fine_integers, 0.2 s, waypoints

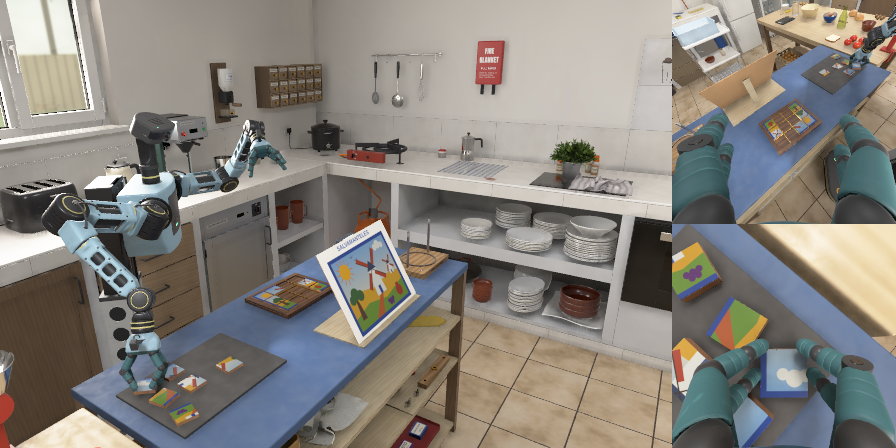R 77 -631 34, -3 -40 -91, -100 7 0, 27, tips 19 -23 129, 19 20 129, -19 33 131, -19 -33 131. L 464 83 436, 15 -80 -58, -99 -9 -13, 112, tips 19 66 131, 19 -66 131, -19 -66 131, -19 66 131. Base. Camera 389 -1820 848, 17 93 -32, 98 -18 -2
7742,-63118,3362,19205,-20498,4035,2712,1857,-2306,12936,1857,2025,12893,-1857,3286,13124,-1857,-3346,13112,46448,8309,43625,17162,-16772,10212,11170,1858,6612,13103,1857,-6616,13100,-1857,-6616,13100,-1857,6616,13100,0,0,0

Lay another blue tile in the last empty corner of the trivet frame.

7687,-63081,4583,19195,-20491,4038,2336,1857,-2184,12896,1857,1767,12821,-1857,1949,12873,-1857,-2007,12866,46444,8353,43625,17145,-16773,10235,11170,1858,6612,13103,1857,-6616,13100,-1857,-6616,13100,-1857,6616,13100,6,-12,4
